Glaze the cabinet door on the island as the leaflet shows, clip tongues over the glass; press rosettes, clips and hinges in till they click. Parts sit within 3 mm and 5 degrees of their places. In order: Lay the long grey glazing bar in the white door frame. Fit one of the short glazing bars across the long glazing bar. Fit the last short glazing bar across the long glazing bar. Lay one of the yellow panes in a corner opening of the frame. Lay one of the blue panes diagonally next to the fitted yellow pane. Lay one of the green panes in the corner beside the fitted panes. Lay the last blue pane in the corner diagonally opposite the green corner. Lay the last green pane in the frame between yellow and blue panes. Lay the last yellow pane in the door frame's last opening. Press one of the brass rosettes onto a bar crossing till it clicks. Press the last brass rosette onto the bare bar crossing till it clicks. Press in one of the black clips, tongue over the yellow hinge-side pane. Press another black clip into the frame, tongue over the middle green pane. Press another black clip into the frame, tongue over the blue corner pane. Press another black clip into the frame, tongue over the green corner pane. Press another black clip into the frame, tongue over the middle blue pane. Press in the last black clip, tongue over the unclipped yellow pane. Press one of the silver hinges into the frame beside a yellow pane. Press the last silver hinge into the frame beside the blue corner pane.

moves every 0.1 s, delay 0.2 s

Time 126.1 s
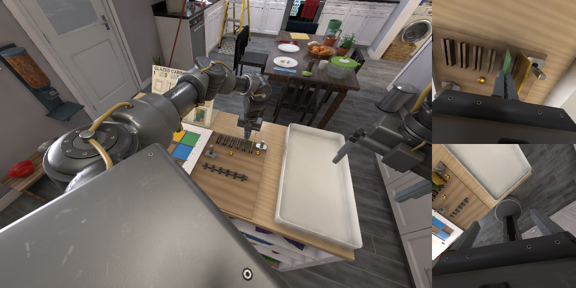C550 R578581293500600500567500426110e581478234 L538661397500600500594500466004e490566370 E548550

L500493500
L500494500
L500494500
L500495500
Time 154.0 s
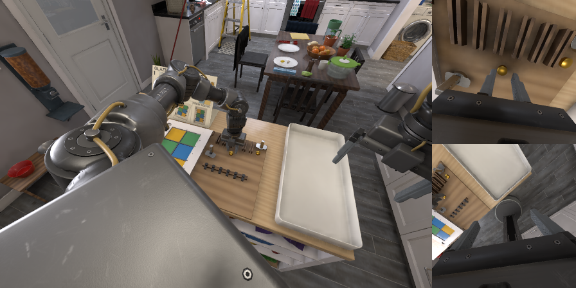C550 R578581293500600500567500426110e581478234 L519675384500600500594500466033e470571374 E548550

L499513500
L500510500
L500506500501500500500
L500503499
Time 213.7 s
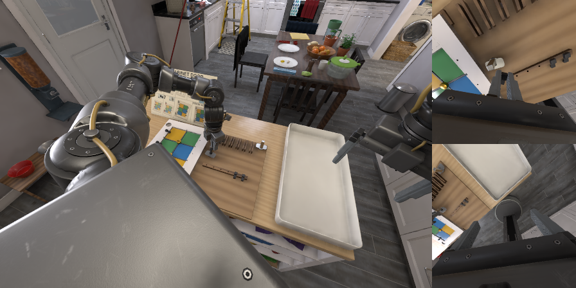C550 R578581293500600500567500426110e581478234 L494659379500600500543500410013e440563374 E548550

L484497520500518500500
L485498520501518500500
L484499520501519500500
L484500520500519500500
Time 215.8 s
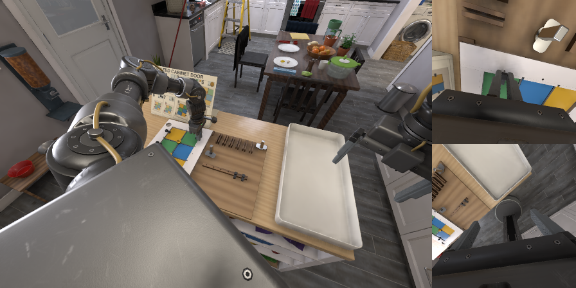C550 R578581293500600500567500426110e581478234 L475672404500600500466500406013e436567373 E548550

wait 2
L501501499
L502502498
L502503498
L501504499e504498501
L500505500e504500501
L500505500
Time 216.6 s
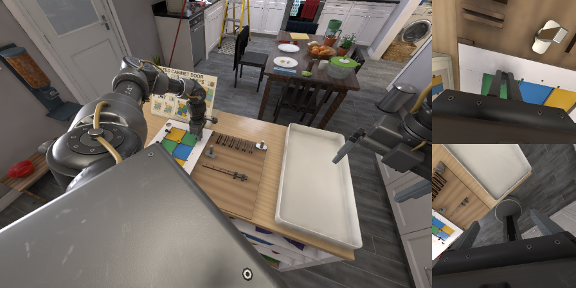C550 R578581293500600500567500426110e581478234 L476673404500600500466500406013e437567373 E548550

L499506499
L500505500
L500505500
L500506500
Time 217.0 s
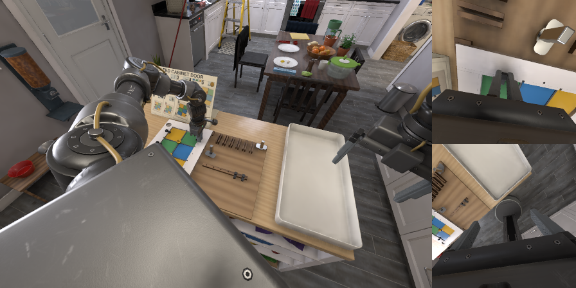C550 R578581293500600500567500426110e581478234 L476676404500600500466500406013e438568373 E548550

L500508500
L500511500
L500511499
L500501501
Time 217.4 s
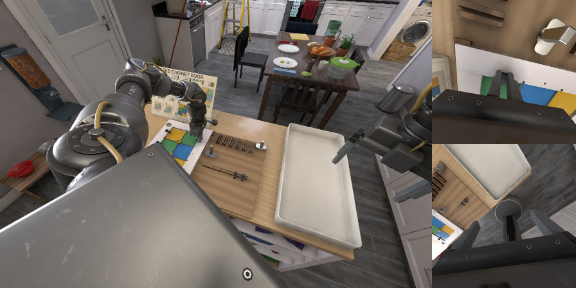C550 R578581293500600500567500426110e581479235 L476676405500600501466501406013e439568374 E548550

hold
hold
hold
hold
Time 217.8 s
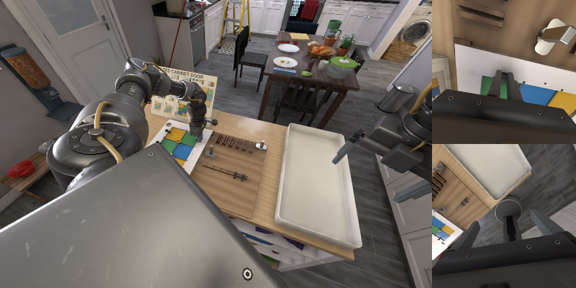C550 R578581293500600500567500426110e581478234 L476676404500600500466500406013e439568373 E548550

hold
L500502500500500500511
L500501499
L500501499
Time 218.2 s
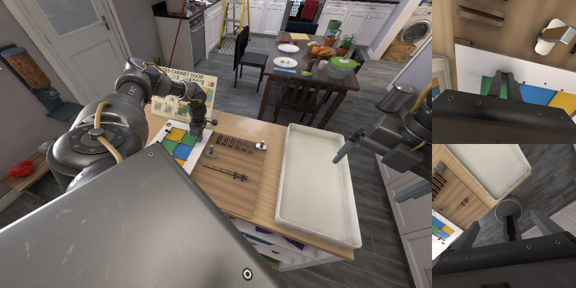C550 R578581293500600500567500426110e581478234 L476676404500600501466501406017e439568374 E548550

hold
hold
hold
hold
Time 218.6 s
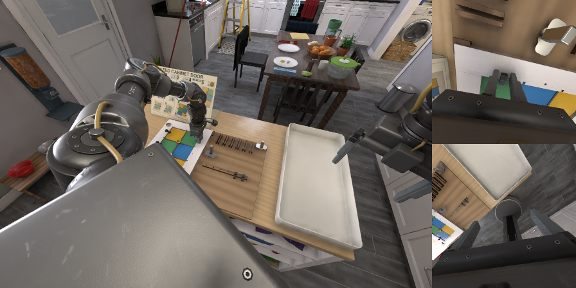C550 R578581293500600500567500426110e581478234 L476676404500600500466500406024e438568373 E548550

L500493500
L501485499
L504476496499497500500
L508472491499492500500
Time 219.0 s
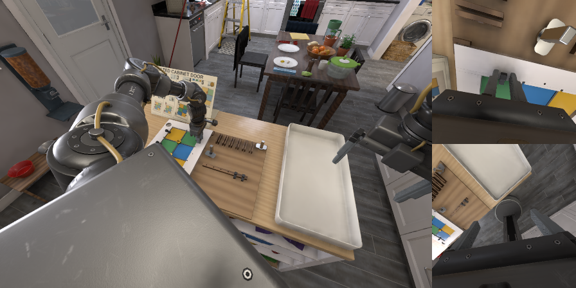C550 R578581293500600500567500426110e581478234 L476673403500600500466500406024e437567373 E548550

L514476484500487500500
L518483479500483500500
L520490477500481500500
L520494478500480500500
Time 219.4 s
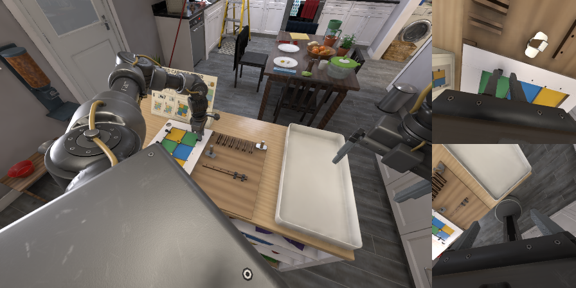C550 R578581293500600500567500426110e581478234 L480664399500600500479500402024e435563373 E548550

L520498477499480501500
L520499477499480500500
L520501477500481500500
L520501477500481500500
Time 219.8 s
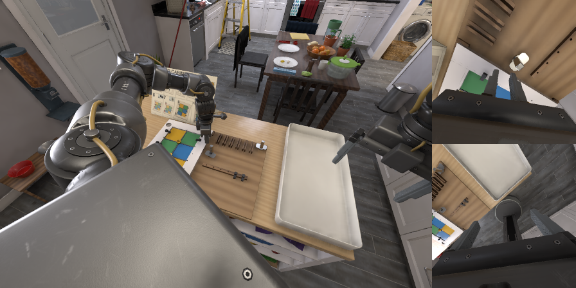C550 R578581293500600500567500426110e581478234 L489662389500600500509500400024e439564374 E548550

L520501476500480500500
L520501477500480500500e516504502
L521501477500480500500e518504502
L521501477499480500500e520503502
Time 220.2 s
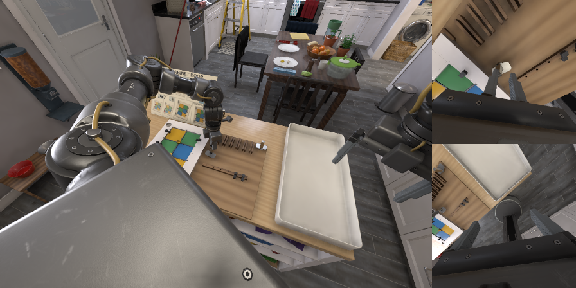C550 R578581293500600500567500426110e581478234 L497662379500600500537500407024e444566375 E548550

L520501477499480500500e519506501
L520501477500481500500e519508500
L520502477500481500500e519507500
L520502477500480500500
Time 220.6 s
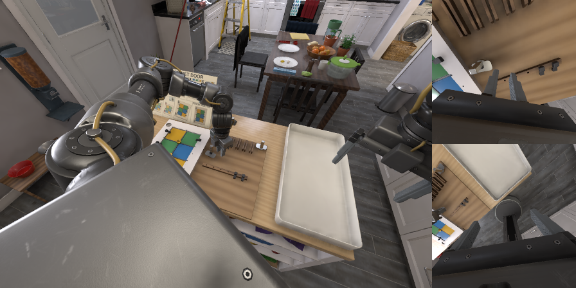C550 R578581293500600500567500426110e581478234 L506663370500600500562500422024e453569375 E548550

L520503476500480500500
L520505476500480500500e526506498
L520508477500480500500e528502498
L519510479500482500500
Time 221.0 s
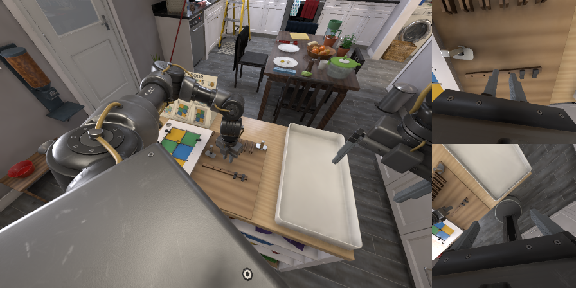C550 R578581293500600500567500426110e581478234 L514664360500600500582500443024e463572375 E548550

L514512484500487500500
L508514490500491500500
L504512496
L501508498
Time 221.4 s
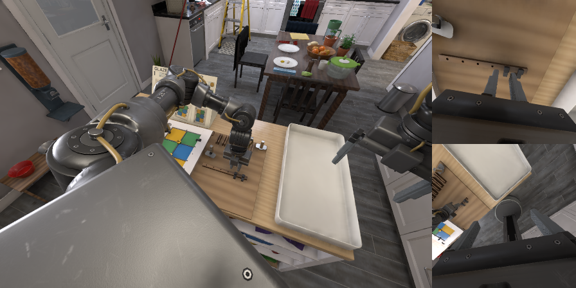C550 R578581293500600500567500426110e580479235 L521669352500600500593500463024e471575373 E548550

L500504500
hold
hold
L500500500
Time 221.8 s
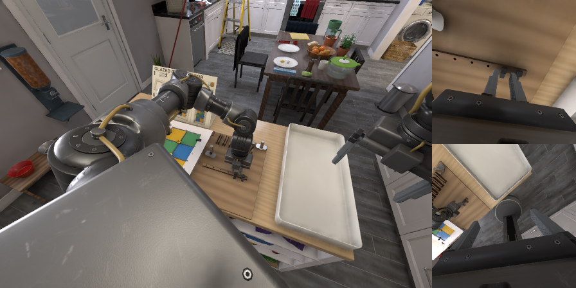C550 R578581293500600500567500426110e581479234 L522672351500600500594500465024e472577372 E548550

hold
hold
L500504500
L500508500
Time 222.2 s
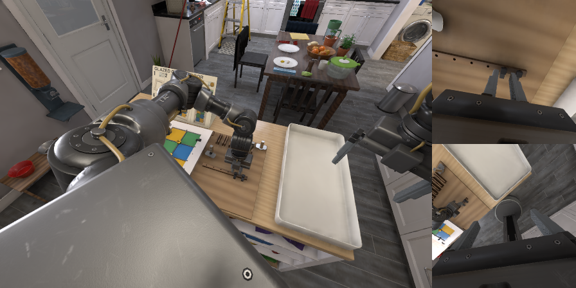C550 R578581293500600500567500426110e581479234 L522672351500600500594500465024e472577372 E548550

L500511500500501500500
L500511501
L501509501
L500506500
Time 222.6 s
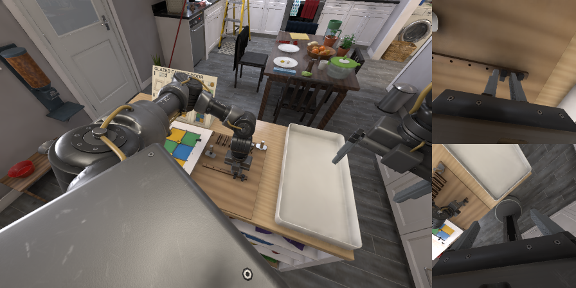C550 R578581293500600500567500426110e581479234 L522676352500600500594500465024e472579372 E548550

L500503500
hold
hold
L500499499500501500476
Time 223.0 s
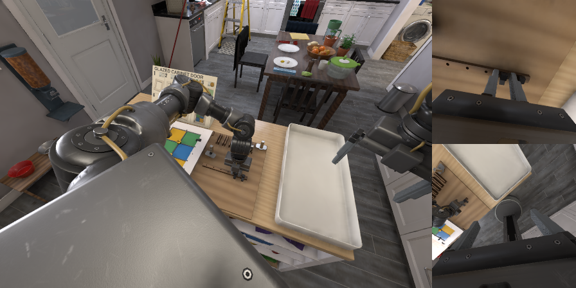C550 R578581293500600500567500426110e581479234 L522678352500600500594500465024e472580371 E548550

hold
L500500500500500500500
hold
hold
hold
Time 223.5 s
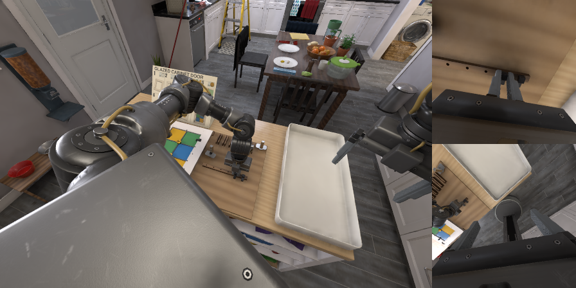C550 R578581293500600500567500426110e581479234 L522678352500600500593500464013e472580371 E548550

L500497500
L500495500
L500492500
L500491500
L500488500
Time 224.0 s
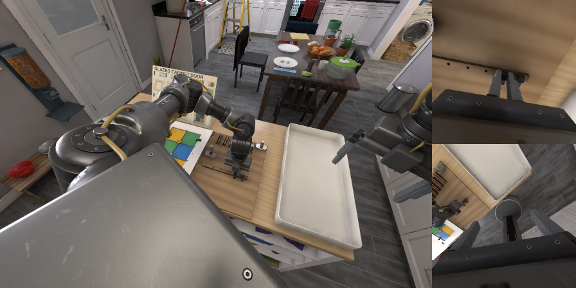C550 R578581293500600500567500426110e581479234 L522677352500600500593500464013e472579372 E548550

L499486500500501500500
L492487504500506500500
L484491508500512500500
L480494511500516500500
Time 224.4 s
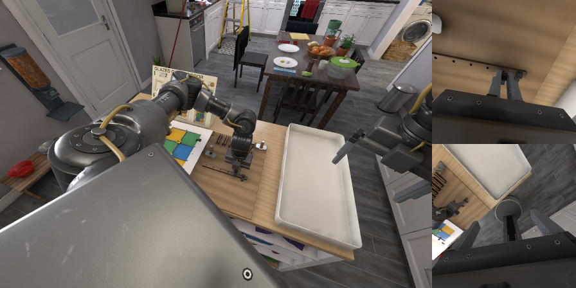C550 R578581293500600500567500426110e581479234 L522671352500600500593500463013e470576373 E548550

L478496511500518500500
L477498512500519500500
L477499512500519500500
L478499512500518500500
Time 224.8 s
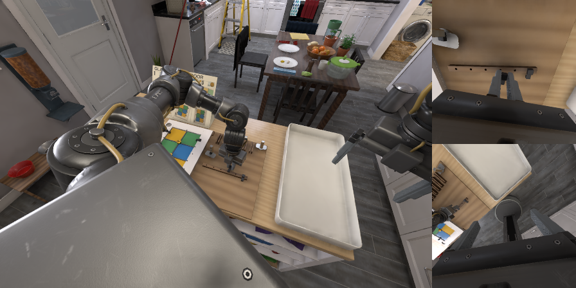C550 R578581293500600500567500426110e581479234 L513669357500600500581500441013e460573374 E548550

L477499511500518500500e479491501
L477499511500518500500
L478499512500518500500
L478499512500518500500
